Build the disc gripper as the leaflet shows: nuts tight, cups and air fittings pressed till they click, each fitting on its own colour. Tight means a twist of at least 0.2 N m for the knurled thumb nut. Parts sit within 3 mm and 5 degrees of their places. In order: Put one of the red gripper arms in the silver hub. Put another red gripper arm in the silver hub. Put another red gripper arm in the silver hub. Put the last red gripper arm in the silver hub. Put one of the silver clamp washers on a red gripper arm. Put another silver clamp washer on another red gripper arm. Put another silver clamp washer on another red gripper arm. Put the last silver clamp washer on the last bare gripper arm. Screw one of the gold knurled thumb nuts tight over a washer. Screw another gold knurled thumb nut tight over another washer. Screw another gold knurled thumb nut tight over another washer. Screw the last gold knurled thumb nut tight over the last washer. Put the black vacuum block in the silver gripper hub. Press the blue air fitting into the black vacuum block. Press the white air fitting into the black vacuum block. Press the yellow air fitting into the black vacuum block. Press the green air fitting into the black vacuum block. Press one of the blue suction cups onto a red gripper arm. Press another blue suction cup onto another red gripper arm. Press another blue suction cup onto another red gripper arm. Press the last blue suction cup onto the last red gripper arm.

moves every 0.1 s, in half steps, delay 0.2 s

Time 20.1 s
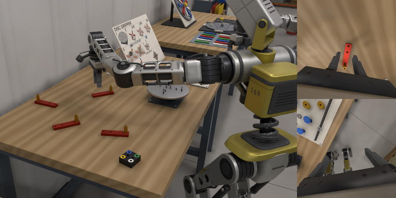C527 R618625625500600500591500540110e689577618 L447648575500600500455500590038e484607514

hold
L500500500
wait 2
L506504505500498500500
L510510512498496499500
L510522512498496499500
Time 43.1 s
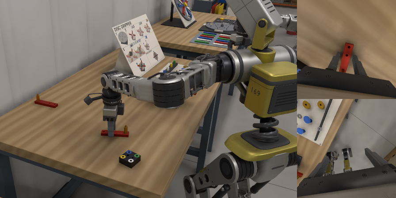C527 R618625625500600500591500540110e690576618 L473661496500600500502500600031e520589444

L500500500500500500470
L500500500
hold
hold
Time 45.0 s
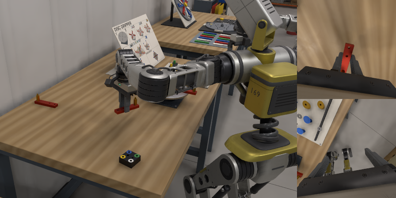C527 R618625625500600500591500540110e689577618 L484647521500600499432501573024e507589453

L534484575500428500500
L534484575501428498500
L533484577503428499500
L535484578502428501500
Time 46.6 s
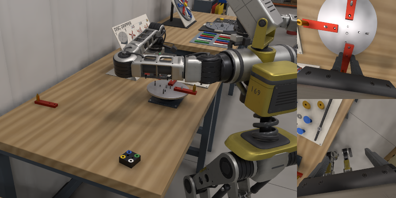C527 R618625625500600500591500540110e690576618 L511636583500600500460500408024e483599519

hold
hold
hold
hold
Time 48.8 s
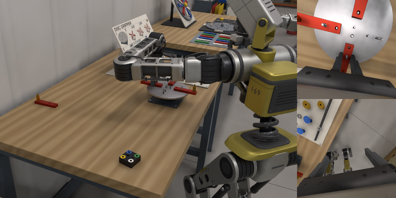C527 R618625625500600500591500540110e690576618 L512647584501600500464500407024e484602518

hold
hold
hold
L500492500
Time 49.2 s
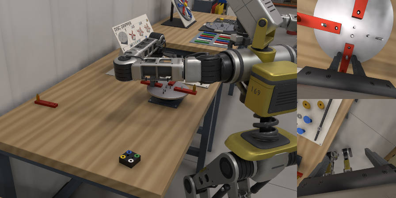C527 R618625625500600500591500540110e690576618 L512647584500600500464500407034e484602518

L500480500
L500462500
L496444498
L482440496501500503500
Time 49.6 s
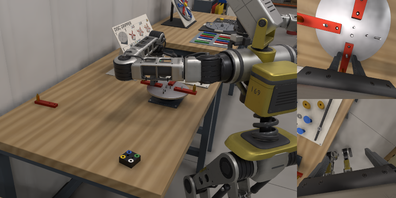C527 R618625625500600500591500540110e690576618 L512645584500600500464501407034e484602518

L466454492502500505500
L442472487504498511500
L417486478504496515500
L397498473504498518500
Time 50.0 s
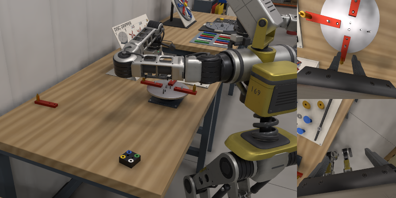C527 R618625625500600500591500540110e690576618 L507634582498600502464501407034e483598517

L385506471505498521500
L379512469506496523500
L379516469506496523500
L379518469507498521500
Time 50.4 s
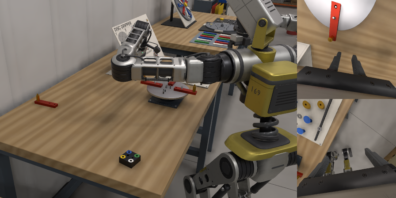C527 R618625625500600500591500540110e690576618 L484633577484599505466499406034e483597506

L379516469507498521500
L379516469506498523500
L381516469508498524500
L381518469509496522500
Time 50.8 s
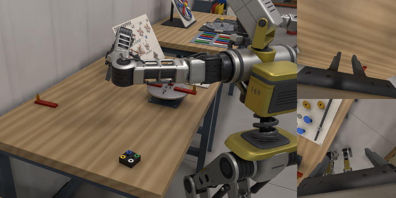C527 R618625625500600500591500540110e690576618 L458637569468594509469499405034e484597495

L379516469509496522500
L378516470509498522500
L380516471507498521500
L382516472507498521500
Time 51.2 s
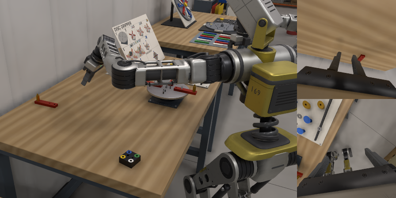C527 R618625625500600500591500540110e690576618 L432640562453587513471499404034e485597489

L384514473509498522500
L394514474509498522500
L412510478506498519500
L437508487504498513500
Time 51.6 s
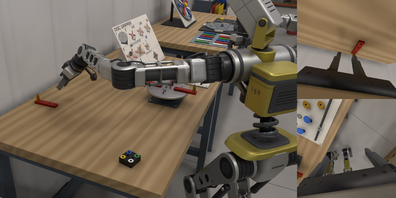C527 R618625625500600500591500540110e690576618 L406644556440578517473499404034e485598490

L462508495
L483506498503500504500
hold
hold
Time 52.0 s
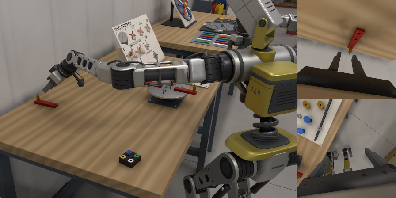C527 R618625625500600500591500540110e690576618 L394645552434573518474500404034e484600494

hold
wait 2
L491498496501498503500
L485496490502498505500
L484500487503498508500
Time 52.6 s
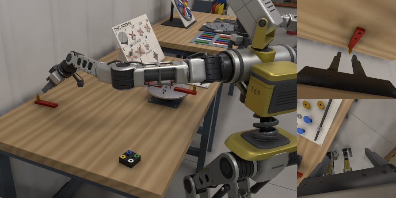C527 R618625625500600500591500540110e690576618 L394645552433572518474500403034e484600494

L487504487
L493504492501498503500
hold
L500502500
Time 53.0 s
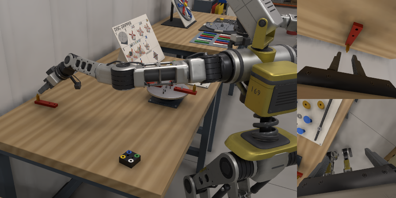C527 R618625625500600500591500540110e690576618 L391646550430569518475500403034e484600493

hold
hold
hold
L496508503
L489516504499500502500
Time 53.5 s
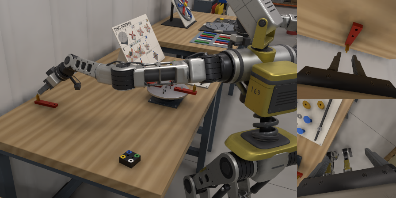C527 R618625625500600500591500540110e690576618 L391646550429569518476500403034e484601493

L482528504
L477536506
L475532505
L478524504
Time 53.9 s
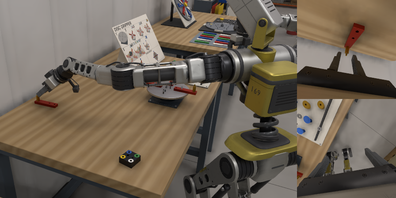C527 R618625625500600500591500540110e690576618 L388650550429568517476500403034e484602496

L482516504
L487512504502500501466
L492506503
hold
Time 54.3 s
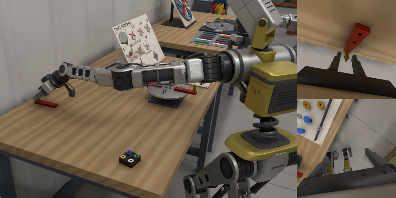C527 R618625625500600500591500540110e690576618 L383655551429568518476500403031e483606504

hold
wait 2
L500490500
L504478497498500499500
L516474490
